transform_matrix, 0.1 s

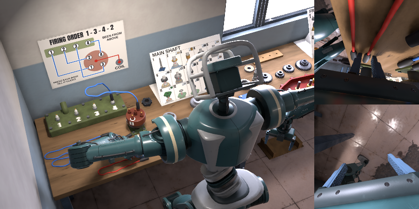R 137 -431 695, 0 0 -100, -70 -71 0, 110. L 306 257 766, 1 -63 -78, 100 2 -1, 26. Base. Camera -785 543 2211, 67 -24 -70, -37 -93 -3
right matrix: 0.714 -0.700 -0.002 0.137 -0.700 -0.714 0.000 -0.431 -0.001 0.001 -1.000 0.695; gripper: 0.110
left matrix: -0.021 1.000 0.008 0.306 0.775 0.021 -0.632 0.257 -0.632 -0.007 -0.775 0.766; gripper: 0.026
base: 0.000 0.000 0.000

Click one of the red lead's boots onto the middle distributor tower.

left matrix: -0.021 1.000 0.008 0.306 0.775 0.021 -0.632 0.257 -0.632 -0.007 -0.775 0.767; gripper: 0.000
